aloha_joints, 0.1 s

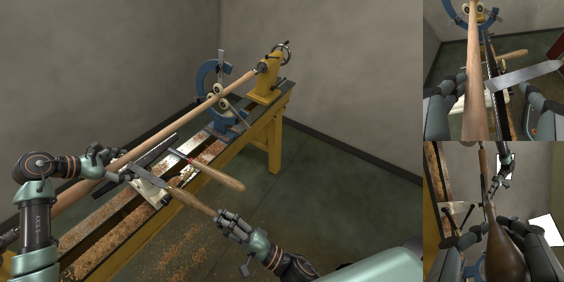R joints -45 6 119 -54 45 58, 338 -107 1116, 75 64 15, -9 -12 99, 12, tips 0 -15 143, 12 12 144, -12 16 146. L joints 22 10 95 -124 89 -149, 588 126 1137, 32 -72 -62, -93 -35 -7, 90, tips 0 54 146, 12 -53 146, -12 -53 146. Torso joints 896. Base. Head -17 46. Camera 131 -22 1659, 66 -21 -72, -29 -96 0
[0.388, 0.174, 1.662, -2.165, 1.561, -2.598, 0.71, 0.000, 0.054, 0.146, 0.012, -0.053, 0.146, -0.012, -0.053, 0.146, -0.789, 0.104, 2.075, -0.949, 0.778, 1.005, 0.09, 0.000, -0.015, 0.143, 0.012, 0.012, 0.144, -0.012, 0.016, 0.146, 0.896, 0.000, 0.000, 0.000, -0.299, 0.801]

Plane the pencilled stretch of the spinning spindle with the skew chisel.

[0.385, 0.164, 1.653, -2.163, 1.577, -2.588, 0.60, 0.000, 0.053, 0.146, 0.012, -0.052, 0.147, -0.012, -0.022, 0.144, -0.788, 0.112, 2.078, -0.941, 0.775, 1.005, 0.00, 0.000, 0.006, 0.133, 0.012, -0.002, 0.138, -0.012, -0.003, 0.138, 0.896, 0.000, 0.000, 0.000, -0.299, 0.800]
